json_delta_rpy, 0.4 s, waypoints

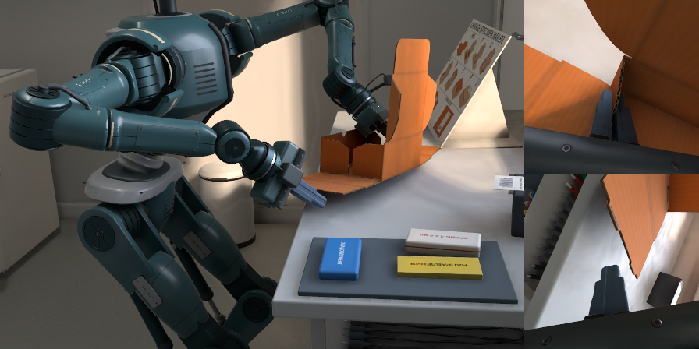R 417 -277 872, 59 49 -64, 30 61 74, 0. L 530 94 870, 71 -11 -69, -3 -99 13, 2. Base. Camera 693 -1413 1296, -30 90 -30, 95 30 -5

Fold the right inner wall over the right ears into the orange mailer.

{"right": {"position": {"x": 18.4, "y": 57.3, "z": 30.9}, "rotation": {"roll": -0.1, "pitch": 0.2, "yaw": -0.3}}, "left": {"position": {"x": -0.7, "y": -4.0, "z": -12.3}, "rotation": {"roll": 6.9, "pitch": -2.0, "yaw": -0.6}, "grip": 0.00}, "base": {"forward": 0.0, "left": -0.1, "turn_left": 0.0}}
